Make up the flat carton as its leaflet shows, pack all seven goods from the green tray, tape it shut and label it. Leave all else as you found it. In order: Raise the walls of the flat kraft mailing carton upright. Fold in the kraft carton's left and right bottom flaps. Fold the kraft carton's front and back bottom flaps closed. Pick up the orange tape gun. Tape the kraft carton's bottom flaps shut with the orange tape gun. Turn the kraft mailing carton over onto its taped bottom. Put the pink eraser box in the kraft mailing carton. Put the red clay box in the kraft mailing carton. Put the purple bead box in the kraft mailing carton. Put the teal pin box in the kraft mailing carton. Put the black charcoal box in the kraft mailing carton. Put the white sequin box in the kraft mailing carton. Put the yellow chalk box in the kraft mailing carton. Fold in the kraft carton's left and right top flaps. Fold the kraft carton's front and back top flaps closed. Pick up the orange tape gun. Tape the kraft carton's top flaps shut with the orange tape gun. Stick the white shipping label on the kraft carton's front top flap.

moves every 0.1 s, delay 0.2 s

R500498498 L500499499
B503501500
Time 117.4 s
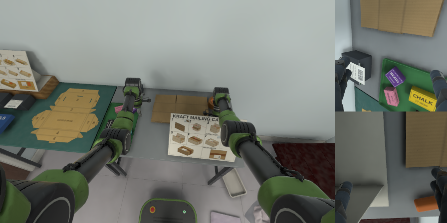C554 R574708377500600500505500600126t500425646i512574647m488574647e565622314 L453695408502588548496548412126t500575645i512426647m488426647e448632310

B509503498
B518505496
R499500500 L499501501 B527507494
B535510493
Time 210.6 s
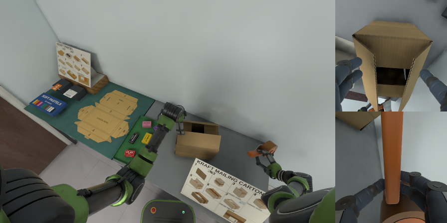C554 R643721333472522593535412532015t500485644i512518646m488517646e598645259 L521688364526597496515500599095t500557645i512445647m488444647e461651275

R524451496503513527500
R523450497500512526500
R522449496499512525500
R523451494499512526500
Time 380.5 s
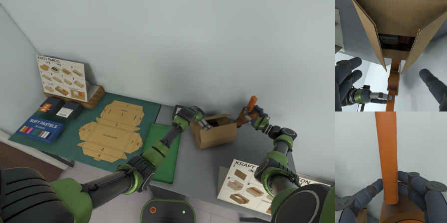C554 R627679389485507599597480516016t500483645i512516646m488515645e595638280 L559691374571570504486508599096t500556646i512444647m488444647e472645284

R497499497500498500500 L500529498t500489500i500511500m500512500
R496499497500497500500 L500532499498501499500t500489500i500511500m500511500
R497500497 L500532499t500497500i500502500m500503500
R497500497500497499500 L500532499t500487498i500510499m500511499
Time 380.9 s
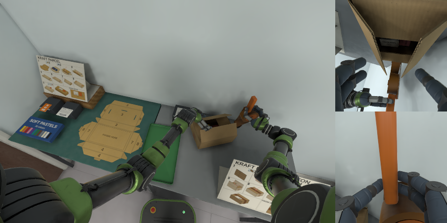C554 R626679389483507598596480518016t500483645i512516646m488515645e595638281 L560698374571570503487510599075t500546646i512454647m488455647e472644285

R497499497 L499532498t500499500i500501500m500501500
R496500497500497499500 L498532497t500496500i500505500m500504500
R496500497 L498530498t500495500i500506500m500505500
R496500498500497500500 L498527498
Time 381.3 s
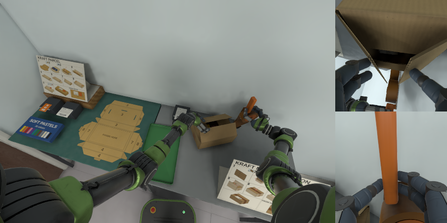C554 R626680388481507598596480520016t500483645i512516646m488515645e596637282 L560707374572569502487511599060t500538645i512460646m488462646e474642287

L498520498m500503500
Li500504500m500501500
R499498499
Lt500502500i500501500m500498500
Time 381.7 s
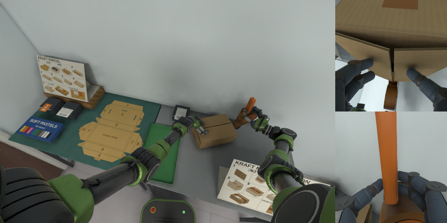C554 R625681388478507597595481523016t500483645i512516646m488515645e598635284 L561715375572569502487510599052t500534645i512463646m488466646e477639292

Lt500503500
Lt500504500i500500501m500497500
L497504497i500499500
Lt500504501i500498501
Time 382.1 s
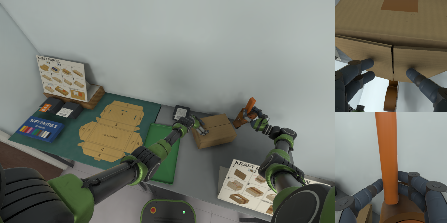C554 R625681388478507597595481523016t500483645i512516646m488515645e598635284 L561715375572569502487511599052t500534645i512464646m488465646e477639292

Lt500504501m500498501
L497505497
Rt500526487m500480491 Lm500499500
Lt500505501
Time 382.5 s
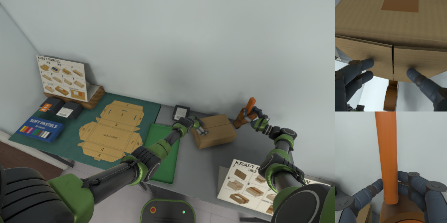C554 R625681388478507597595481523016t500483645i512516646m488515645e598635284 L560715375572569502487511599054t500535645i512464646m488463647e477639292

L497504497500501501500
hold
Lt500504500
hold
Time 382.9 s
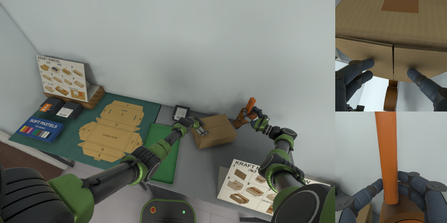C554 R625681388478507597595481523016t500483645i512516646m488515645e598635284 L560716375572569502487510599055t500535645i512464646m488462647e477639292

hold
R491498497 Lm500499500
R483498495
R477498493501500500500 L497504498
R477497492500500503500
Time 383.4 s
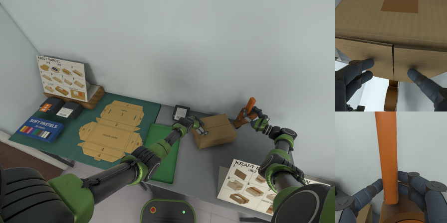C554 R624681388478507597595481523016t500483645i512516646m488515645e598636283 L560716375572569502488510599055t500536645i512464646m488462646e476639292

R483498492498500511500
R489498491496500521500
R495498491494500528500 L498505497
R497499490493500531500
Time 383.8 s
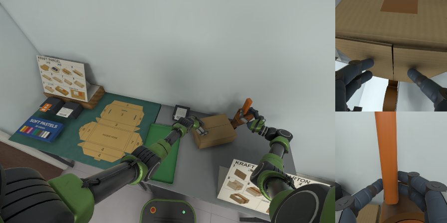C554 R618681386477507597596487523016t500483645i512516646m488515646e591641278 L561716375572569502487510599056t500536645i512464646m488462646e477639292

R498498492495499524500i500479490m500477490
R497498495497499515500
R497498497i500481491m500472488
hold
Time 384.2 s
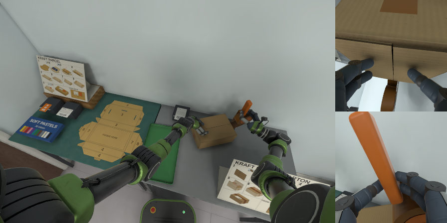C554 R617681383476507597596514523017t500483644i512514645m488520646e592641279 L560716375572569502487510599056t500536645i512464646m488462646e477639292

L498504497
hold
hold
R491492502498499500500 L498504497
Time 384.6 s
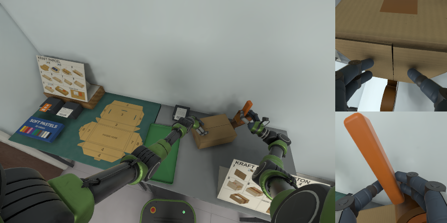C554 R617681383475506597596518523017t500483644i512514645m488521646e593640279 L560716375572569502487510599056t500536645i512464646m488462646e477639292

R485486504497499498500
R478480504498498494500
R473479502499498491500
R468480497501499487500
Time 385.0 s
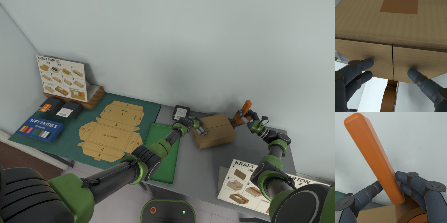C554 R615679384475509597596516523017t500483645i512514645m488521646e589643277 L560716375572569502487510599056t500536645i512464646m488462646e477639292

R464482493503499485500
R460487490504499484500
R457493488504499485500i500482492 L498505497
R456499487504499484500
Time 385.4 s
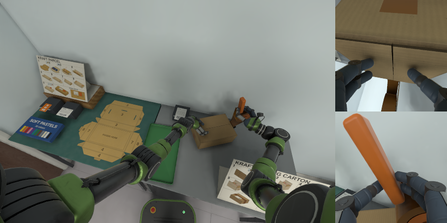C554 R607673384476511596597499524017t500483645i512514645m488521646e579649269 L560716375572569502488510599056t500536645i512463646m488462646e477638292

R457504487504500483500
R462506489504500484500
R468506491503500487500
R478505494501499492500
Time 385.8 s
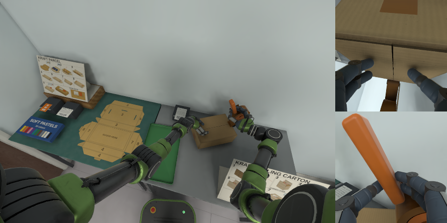C554 R594672380478511597595478524017t500483645i512514645m488521646e569654261 L561716375572569502488511599056t500536645i512464646m488462646e478638293

hold
hold
hold
L497506497
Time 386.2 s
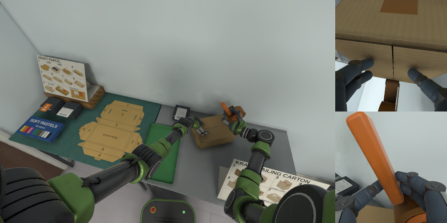C554 R588673379479511597592467523017t500483644i512514645m488520646e567655258 L561716375572569502488511599057t500536645i512464646m488462646e478638294

hold
R496502500500500500500 Li500497500
R490502501500500499500 Lt500506500i500495500m500497500
R484502501500500498500 Lt500508500i500493500m500495500
R479502499500500498500 Lt500509501i500493501m500495500
R476502496500500498500 Lt500510501i500492501
